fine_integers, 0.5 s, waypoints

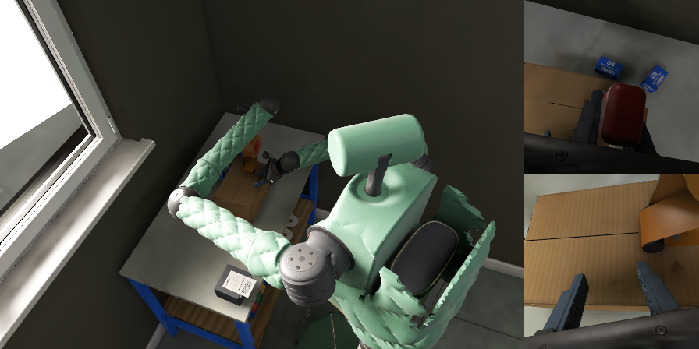R 667 -163 148, 61 38 -69, 52 -85 -1, 55. L 766 -208 362, 53 19 -83, 34 -94 0, 22. Base. Camera -193 613 1597, 46 -43 -77, -74 -67 -7
66676,-16260,14830,-26008,-7197,-11071,5503,76606,-20817,36169,-28677,-5068,-8836,2186,0,0,0

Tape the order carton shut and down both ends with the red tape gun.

66521,-16521,13518,-26093,-7132,-11082,5503,72680,-9659,35989,-30431,-6589,-9996,0,0,0,0
